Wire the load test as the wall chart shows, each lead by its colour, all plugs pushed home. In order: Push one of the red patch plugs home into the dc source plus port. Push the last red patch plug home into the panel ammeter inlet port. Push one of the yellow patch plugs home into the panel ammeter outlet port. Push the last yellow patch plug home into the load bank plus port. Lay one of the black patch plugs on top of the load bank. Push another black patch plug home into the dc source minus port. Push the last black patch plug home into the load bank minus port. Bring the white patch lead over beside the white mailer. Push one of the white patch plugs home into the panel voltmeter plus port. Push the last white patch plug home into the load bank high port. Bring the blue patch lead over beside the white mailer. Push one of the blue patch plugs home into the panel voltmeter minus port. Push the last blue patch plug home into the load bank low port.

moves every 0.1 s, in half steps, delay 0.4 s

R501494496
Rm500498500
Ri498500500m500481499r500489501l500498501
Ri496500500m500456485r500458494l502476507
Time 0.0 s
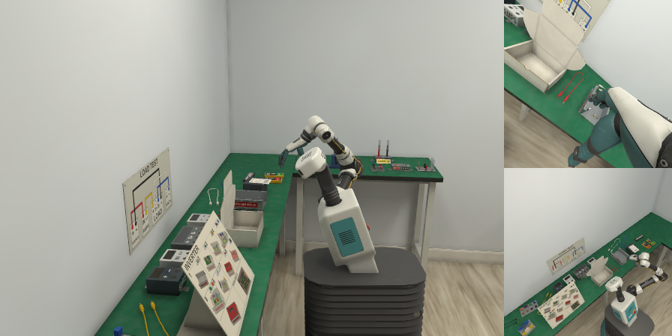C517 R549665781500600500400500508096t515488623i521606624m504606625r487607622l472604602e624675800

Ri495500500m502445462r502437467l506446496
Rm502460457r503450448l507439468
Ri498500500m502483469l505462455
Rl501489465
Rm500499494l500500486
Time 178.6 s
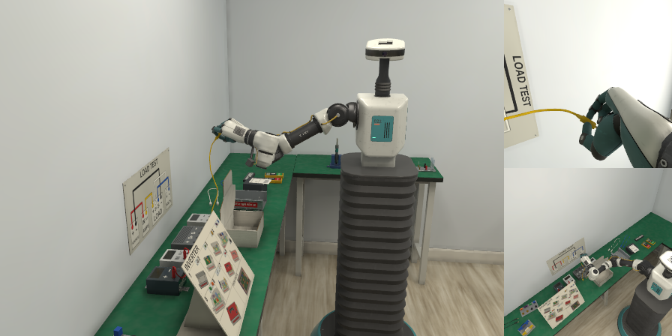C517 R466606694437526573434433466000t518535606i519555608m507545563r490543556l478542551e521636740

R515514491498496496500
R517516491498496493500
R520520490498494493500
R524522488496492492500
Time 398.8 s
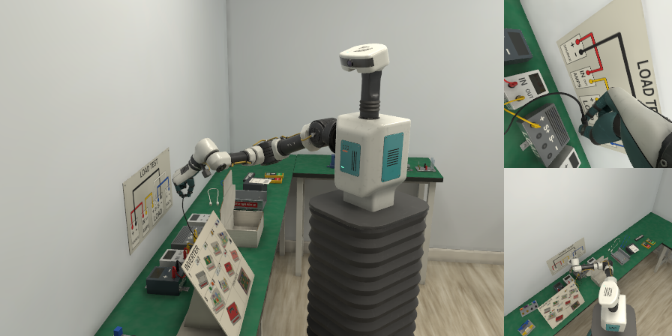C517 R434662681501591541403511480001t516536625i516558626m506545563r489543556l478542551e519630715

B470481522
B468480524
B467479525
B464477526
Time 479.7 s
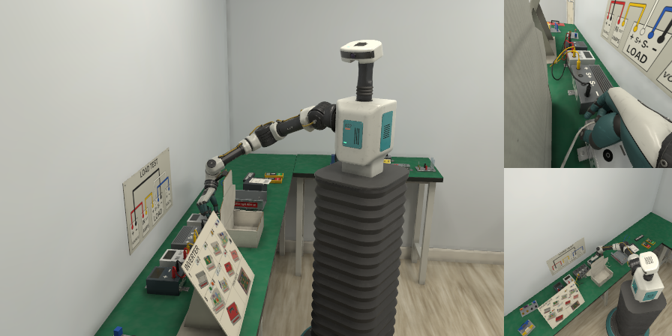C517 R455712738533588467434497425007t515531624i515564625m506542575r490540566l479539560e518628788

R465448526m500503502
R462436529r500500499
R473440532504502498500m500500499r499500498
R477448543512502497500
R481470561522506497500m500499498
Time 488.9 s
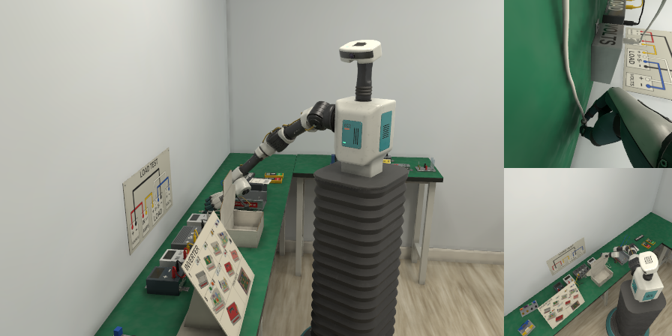C517 R441726792422555530461495408001t514535624i516557626m506545563r489543556l478542551e533636796

R487446520506526505500t502510497i502490497
R480452535509534505500t502512496i502488496
R479458550509540505500t502514495i502486495
R482462559510542503500t502515495i503484494
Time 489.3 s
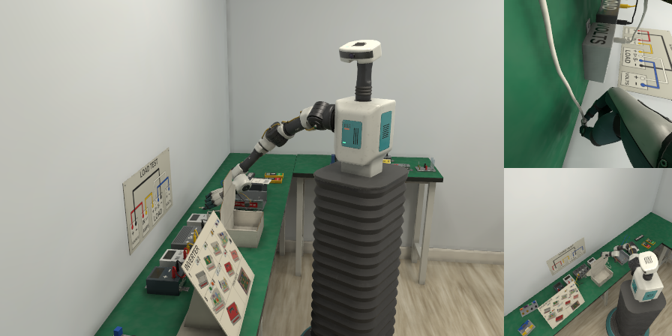C517 R442720792422554532459495409001t514535625i516557626m506545563r489543556l478542551e533630799

R486466565512544501500t502516494i503483493
R489470567513544500500t502517494i503482493
R494476566512544497500
R495480562509542492500m500500499
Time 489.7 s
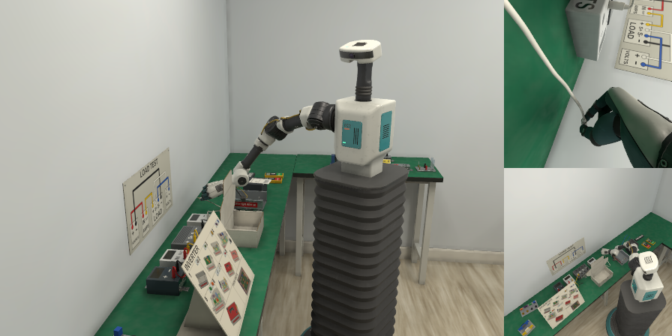C517 R438712801432550553438499421000t514536624i516557626m506545563r489543556l478542551e532623802

R497484556507542488500
R498484549504540485500
R503488542500538480500
R504486534498536476500
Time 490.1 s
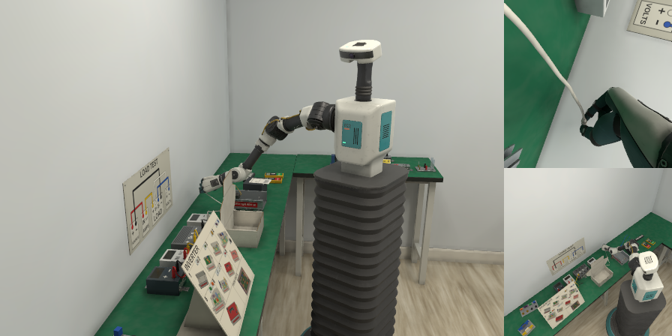C517 R436707816452546575417506444000t514536624i517557626m506545563r489543556l478542551e533623802

R506486525495536474500
R507484510492532471500
R508482499489530469500
R510478480486528469500
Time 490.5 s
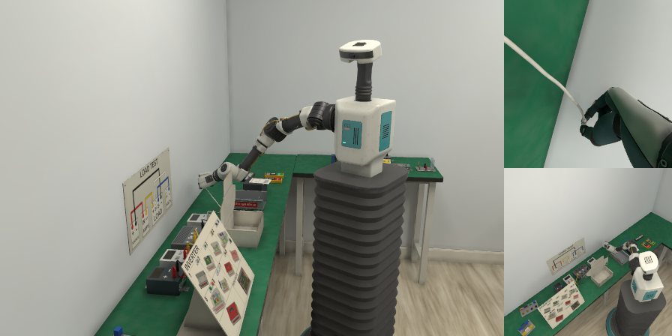C517 R437705827481549585407518468000t514536624i517557626m506545562r489543556l478542551e531624801

R512472461484526468500
R514466440483522467500
R516462424482518468500
R516460417480514470500
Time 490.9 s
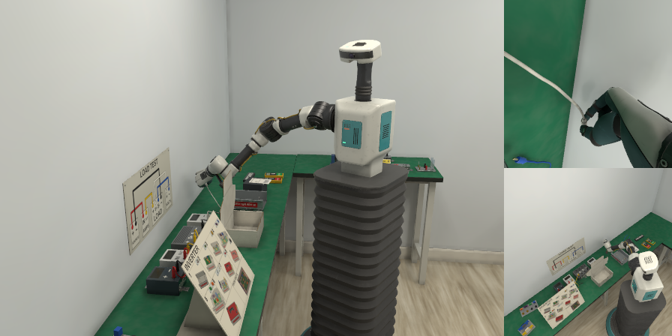C517 R439704830510555583408536487000t514536624i517557626m506545562r489543556l478542551e525623797

R515458415480510474500
R515460415480506477500
R515460415480504480500
R515460415478504483500t504514495i502485494
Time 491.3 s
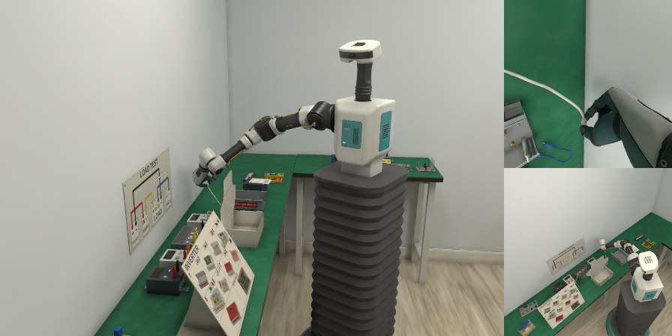C517 R442699817535559573417555494000t514536624i517557626m506545562r489543556l478542551e519621792

R516460417477504485500t504516494i502483493
R516462417478502486500i502482493
R519464413477500487500t502514495i501485494
R517466415476500489500t502516494i502483493
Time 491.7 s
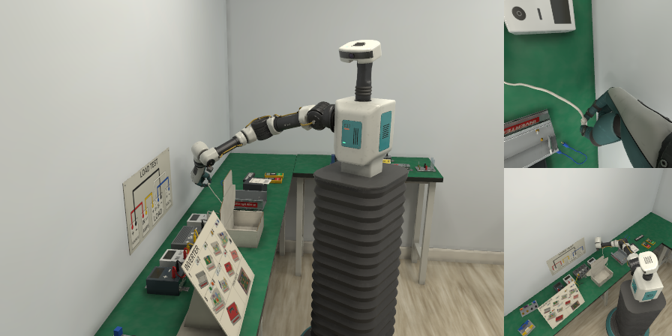C517 R444692799547563562426567488000t514536624i517557626m506545562r489543556l478542551e515619788

R516468417475498490500t502514495i503485494
R517474415472498494500t502513496i503486495r500501499
R517476415471498495500t501507498i501492497
R515478421472498496500t501508498i501491497
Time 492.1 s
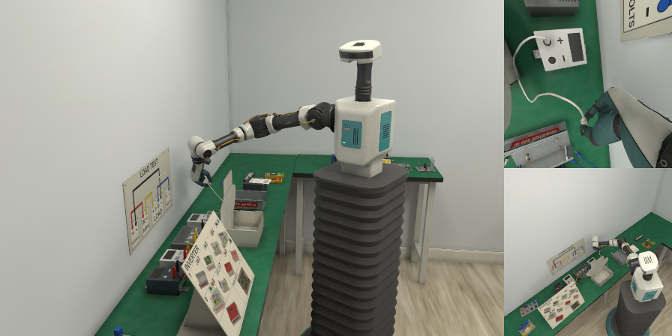C517 R447685781554567551433571477000t515536624i516557626m507545562r489543556l478542551e512617786

R515482428474498498500t501508498
R512486451481500498500t501510497i501489496
R507492478t501509498i501490497
R504496495497500500500t501508498i501491497m500500501
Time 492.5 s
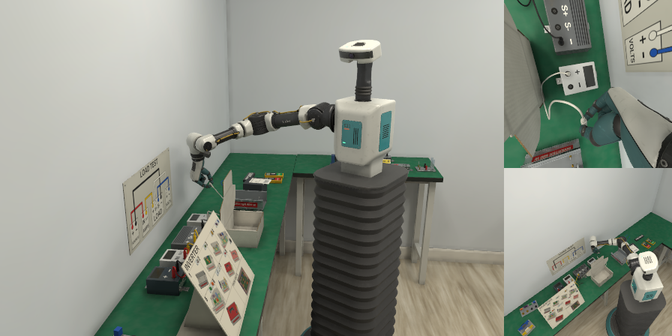C517 R450681766556572541437569465000t515536624i517557626m506545562r490543556l478542551e511613786

Rr500499500
hold
hold
B500498508
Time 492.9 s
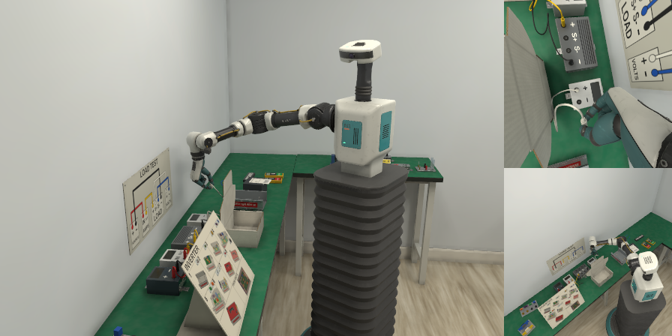C517 R451679755557576531438564455001t515536624i516558626m507545562r490543556l478542551e510612785

B499493523
B498488541
B498484553
B498482560
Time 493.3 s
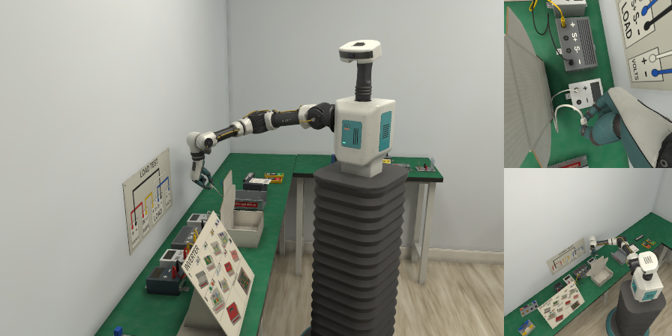C517 R451679755556576531438564455001t515536625i516558626m507545563r490542556l478542551e510612785

B498482562
B498484555
B498488543
B499493525
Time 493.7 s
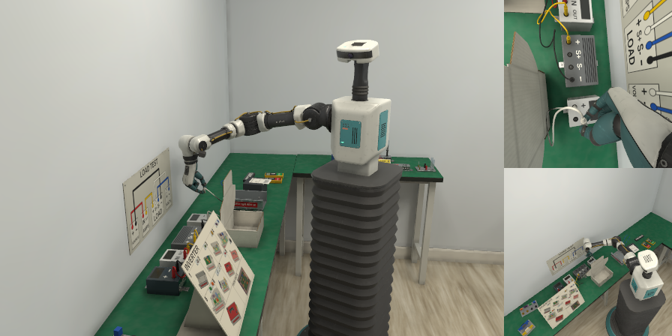C517 R443679738552576538444564447001t515536625i516558626m507545563r490542556l478542551e499612777

hold
hold
Rt500508497
hold
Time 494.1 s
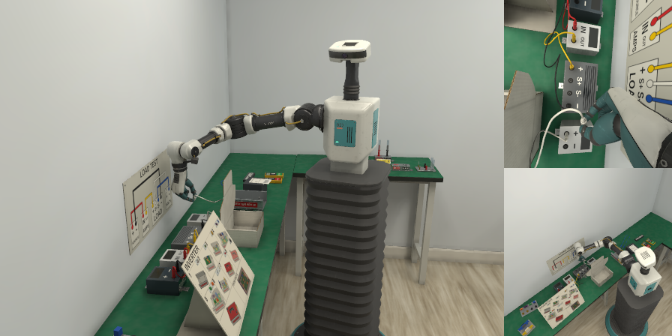C517 R435680717546576546453564440001t515536625i516558626m507545563r490542556l478542551e485611764

hold
hold
hold
hold
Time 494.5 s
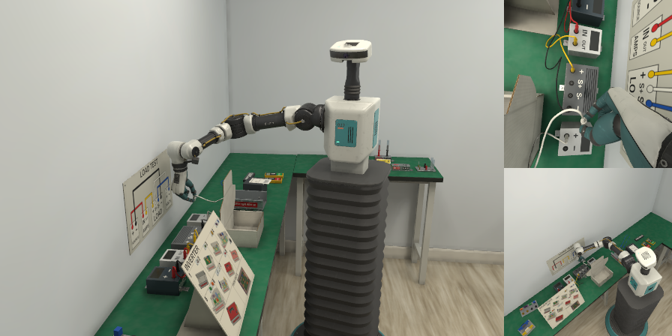C517 R436679716545576546453564439001t514536624i516558626m507545563r490542556l478542551e484611762

hold
hold
R505518486489500501500
R504540472475500503500
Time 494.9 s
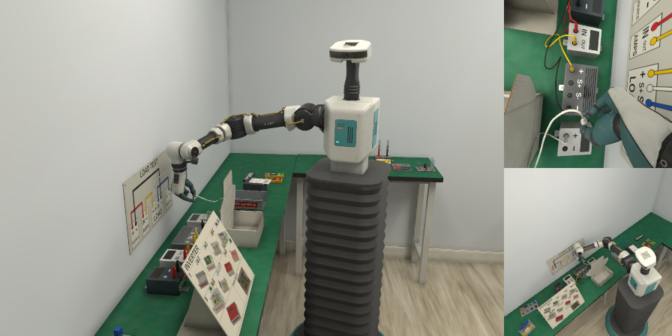C517 R435679716545576546453564439001t514536624i516558626m507545563r490542556l478542551e484612762

R504554462464502505500
R502554458460502507500t501509498i502490497
R502552461457502507500t501511497i502488496
R502544468455504506500t501512496i502487495r500501500
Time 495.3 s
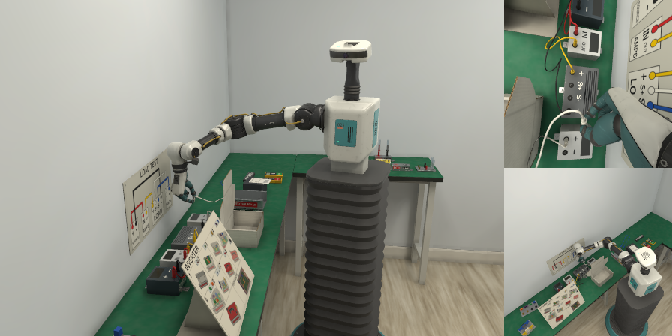C517 R436682714545579542453561436001t514536624i516558626m507545563r490542556l478542551e484612762

R499534479455506503500t502514495i503485494
R498526486454506500500t503516495i503484494
R500522493455506496500t502514496i502486495m500500499
R502516497459506494500t503516495i501484494
